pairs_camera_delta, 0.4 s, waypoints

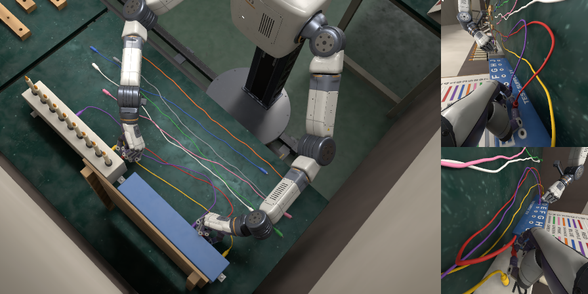R -338 37 1502, -61 69 38, 73 68 -6, 1, tips 18 35 106, 20 57 108, 7 45 63, -10 43 56, -22 42 51. L -63 300 1427, -59 70 40, 70 69 -20, 1, tips 19 -35 106, 20 -58 108, 7 -45 62, -10 -43 55, -22 -42 51. Base. Camera 1490, 9 -35 -93

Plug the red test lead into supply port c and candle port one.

R: position x=-3 y=+3 z=+0 grip=-1 thumb thumb_x=+2 thumb_y=+11 thumb_z=-5 index index_x=+1 index_y=-12 index_z=-7 middle middle_x=+0 middle_y=+0 middle_z=+1 ring ring_x=+0 ring_y=-1 ring_z=+0 little little_x=+1 little_y=+0 little_z=+0 | L: position x=-2 y=+2 z=+1 rotation rx=+0.1 ry=+0.0 rz=-0.1 grip=-1 thumb thumb_x=+1 thumb_y=-17 thumb_z=-10 index index_x=+2 index_y=+17 index_z=-11 middle middle_x=+0 middle_y=+0 middle_z=+1 ring ring_x=+0 ring_y=+0 ring_z=+0 little little_x=+1 little_y=+1 little_z=+1
